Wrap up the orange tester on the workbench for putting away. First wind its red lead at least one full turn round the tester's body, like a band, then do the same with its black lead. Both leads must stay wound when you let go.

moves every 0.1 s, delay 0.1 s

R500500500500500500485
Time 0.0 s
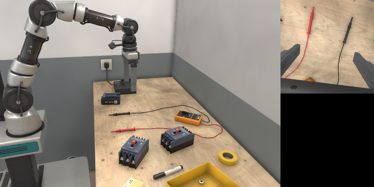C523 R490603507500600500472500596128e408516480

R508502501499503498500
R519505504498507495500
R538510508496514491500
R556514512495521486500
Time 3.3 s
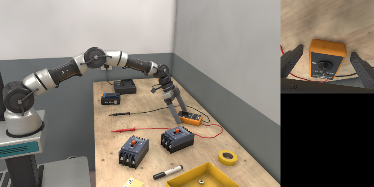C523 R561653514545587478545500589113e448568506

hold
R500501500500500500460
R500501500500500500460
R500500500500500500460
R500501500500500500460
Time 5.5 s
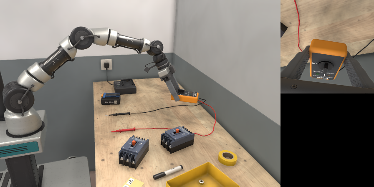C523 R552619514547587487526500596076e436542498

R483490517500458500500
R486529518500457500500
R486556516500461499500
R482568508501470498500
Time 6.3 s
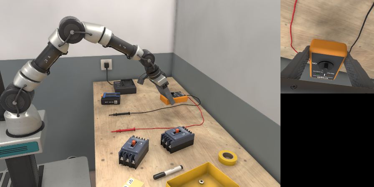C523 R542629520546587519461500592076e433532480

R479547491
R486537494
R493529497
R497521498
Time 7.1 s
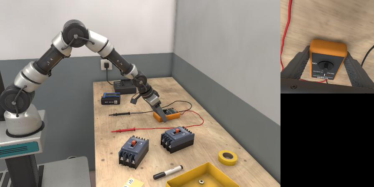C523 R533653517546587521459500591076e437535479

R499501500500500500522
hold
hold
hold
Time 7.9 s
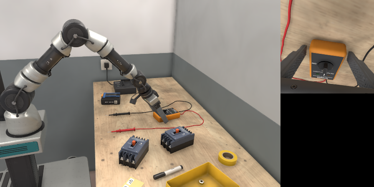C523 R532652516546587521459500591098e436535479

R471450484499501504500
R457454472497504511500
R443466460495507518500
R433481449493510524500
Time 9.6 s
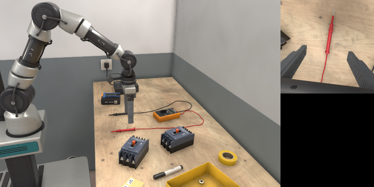C523 R489635484500600500481500598098e415518472

R499531501500499500460
R499536502500498500467
R499539502
R499540502
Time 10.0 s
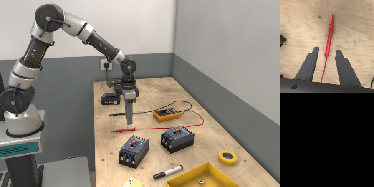C523 R489642485500600500480500598036e418520473

R499536501500499500500
R499530501
R499520501500499500500
hold
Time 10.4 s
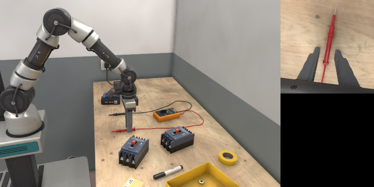C523 R489653485500600500479500598036e424524474

R500504500
R500504500
hold
hold
R500504500500500500465
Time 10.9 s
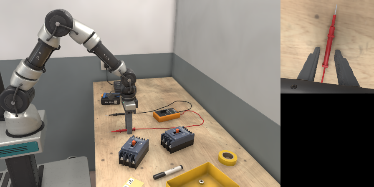C523 R488655485500600500479500598036e425524474

hold
hold
hold
hold
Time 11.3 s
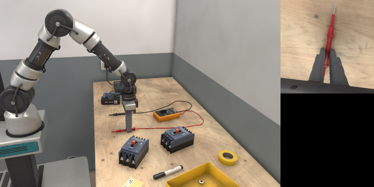C523 R488655486500600500478500598011e425524474

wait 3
R500498499
R500487499
R500468499
R500445499
R500427500501499498500
R498415500501499497500
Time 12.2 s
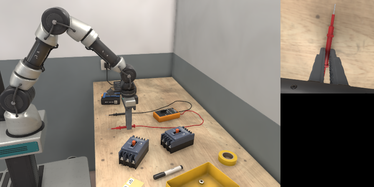C523 R489648485500600500478500598011e421522473

R497409501502498494500
R496405501502497493500
R496405501503497491500
R496404501503497491500
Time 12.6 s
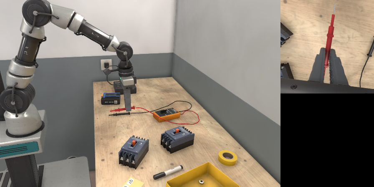C523 R488622485506600502477500597011e405514470

R495404500503497490500
R495403500503496490500
R495403500503496489500
R496403500503497489500
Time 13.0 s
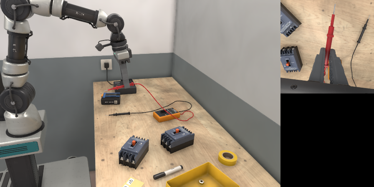C523 R487592486516599505473499596011e390509468

R495404502503497489500
R495404503503497489500
R492413516503499491500
R488430535502501493500
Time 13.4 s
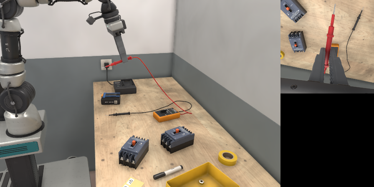C523 R485562486527596509470499595011e380508466

R483456557502505496500
R480484574501508499500
R479505584501510502500
R478518588500511504500
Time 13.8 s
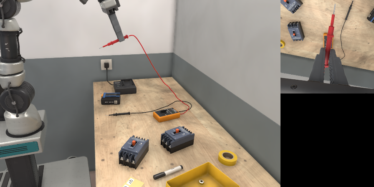C523 R481545499533594510473499596011e379508467

R478524590500511504500
R478525590500511504500
R478526590500511504500
R478526590500512504500
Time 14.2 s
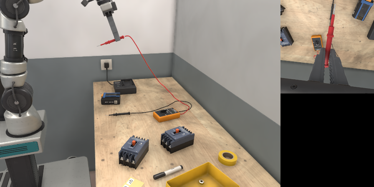C523 R475551526530595505485499599011e386509473

R477526590500512504500
R477526590500512504500
R478530587500510504500
R479538584500508504500
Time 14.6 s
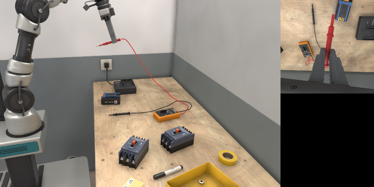C523 R468559554526596501497499600011e398514486

R482552567499502504500
R488568543500495504500
R494581514500486504500
R498587490500480504500
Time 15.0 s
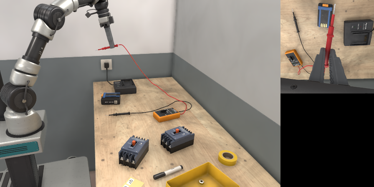C523 R463573576522598499502501600011e406522501

R499586470499474505500
R498582455497470506500
R497576443496467507500
R496570434495465508500
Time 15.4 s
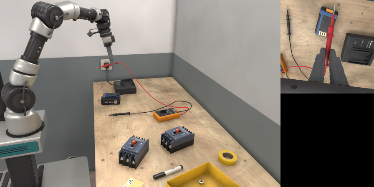C523 R462599571517598502478502598011e406519494

R496566429494464509500
R496563426495463509500e509496470
R496562425495463509500
R496560424496463508500
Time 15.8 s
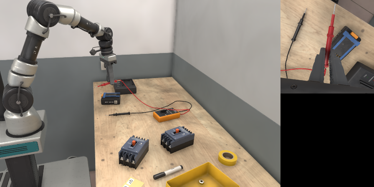C523 R461620551508600502444503583011e406516484

R497559424497464506500
R499558424499465504500
R500555426499468502500
R501551432500471500500
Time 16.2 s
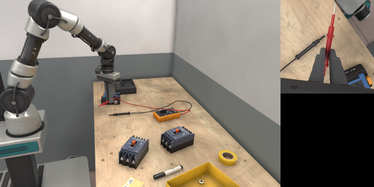C523 R461638528500600500417500555011e410516476

R501542443500476500500
R500532456500481500500
R501521471500487500500
R500512484
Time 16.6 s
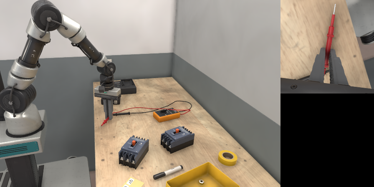C523 R461653509500600501405499530011e415518470

hold
hold
R500502497499500500500
hold
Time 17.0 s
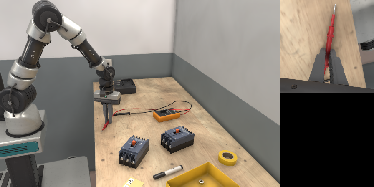C523 R461655505500600501403500524011e415518468

hold
hold
R500500499500501500540
R500496499500501500540
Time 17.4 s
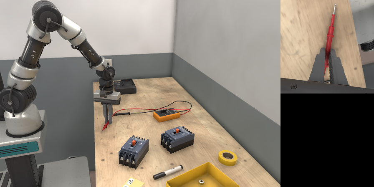C523 R461655505500600500403500524011e415518468

R501487500500500500540
R501475501500500500540
R501457501500499500540
R504445500500496498528
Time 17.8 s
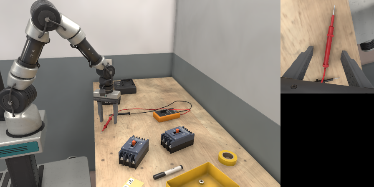C523 R461652505500600500403500524078e413517468

R515448501503484491500
R527459501505471483500
R538475502506460476500
R545485502504454471500
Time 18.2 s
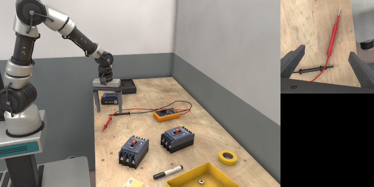C523 R463638505505600502401504517106e401512466

R547491502501452468500
R548493502498452465500
R548493501494454463500
R548493501491456461500
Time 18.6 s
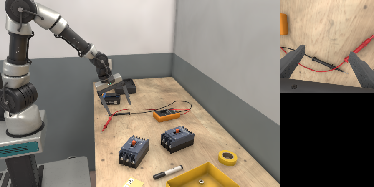C523 R478633506533593516413536466106e395510464

R546492501488459460500
R544492502486462460500
R542492503484464459500e526508507
R543491502481466458500e536512505
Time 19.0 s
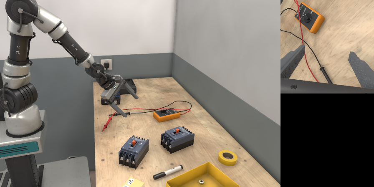C523 R493631506558576528457558431106e398511463

R543495501476468458500e545517504
R542501502470470459500e551522508
R537511505466473465500e550524517
R532520507464477472500e543524530
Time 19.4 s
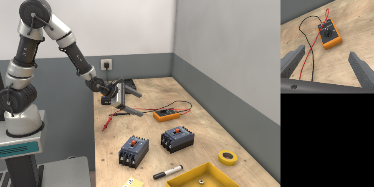C523 R506630506575555537509547412106e410515465

R524521507468482479500e532520536
R517518506474487485500e521516537
R510512504483491491500e511510528
Re505505517
